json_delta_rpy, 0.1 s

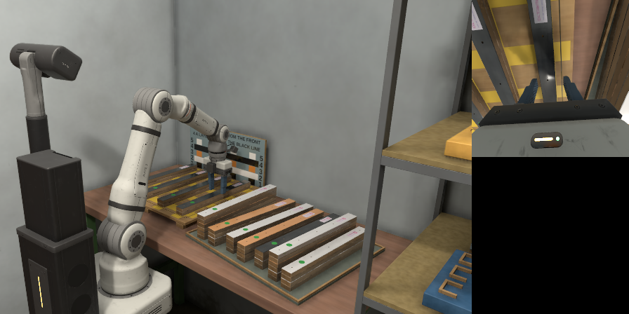R 547 15 78, 0 0 -100, -10 -99 0, 52. Base. Camera -692 -918 694, 79 54 -30, 57 -82 2

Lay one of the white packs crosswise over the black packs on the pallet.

{"arm": {"position": {"x": -6.8, "y": -18.2, "z": 10.6}, "rotation": {"roll": 0.0, "pitch": -0.1, "yaw": -0.5}}}
